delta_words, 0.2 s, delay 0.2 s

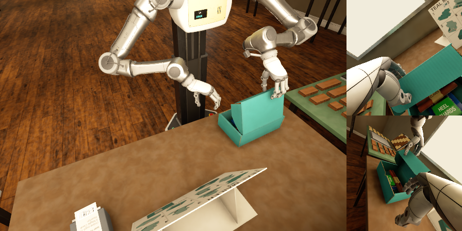R 116 648 732, 17 98 -6, 92 -18 -34, 69, tips 12 8 134, 25 94 135, 7 94 136, -12 94 131. L 382 578 705, 1 100 -2, -43 2 90, 40, tips 14 -23 134, 25 -79 135, 6 -80 135, -11 -80 131. Base. Camera 1595, -5 70 71, 100 8 0

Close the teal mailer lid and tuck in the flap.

R left 11 up 4 near 2 ccw 1 tipleft 1 close 1t500500500i500500500m500500500r499501499 L left 17 down 32 away 37 tipnear 16 tipright 7 close 1t500500500i500501500m500501500r500499500
